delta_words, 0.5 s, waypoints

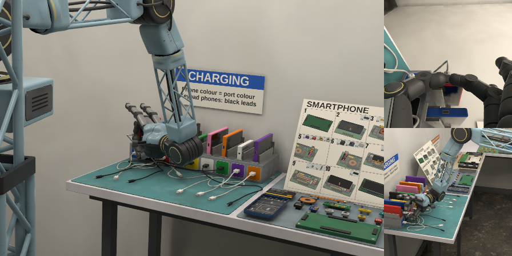R -176 394 1797, -63 2 77, 4 -100 6, 5, tips 0 -16 159, 30 95 176, 0 12 161, -30 94 177. Camera 495, 1 20 98, 100 -5 0

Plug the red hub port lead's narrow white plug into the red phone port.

R right 3 down 1 away 3 tipright 1 close 5t500513491i500501500m500479486r500500500
